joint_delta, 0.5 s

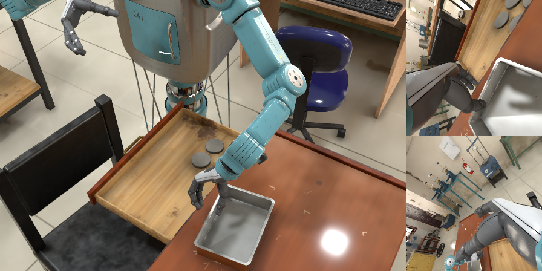R joints 89 16 -60 124 -142 74 -27, 455 117 539, 12 98 -14, 93 -16 -33, 96, tips 15 -12 123, 21 106 124, 4 106 125. L joints 27 51 -5 81 78 -81 -103, 500 448 141, 38 19 -91, 0 98 20, 42, tips 15 -19 125, 20 -78 126, 4 -75 125. Torso joints 266. Camera 1043 832 1110, -56 -40 -72, -56 83 -3

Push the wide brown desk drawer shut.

R499500499500499499500500 L401479472784389504757554t500531498i501472499m500469499
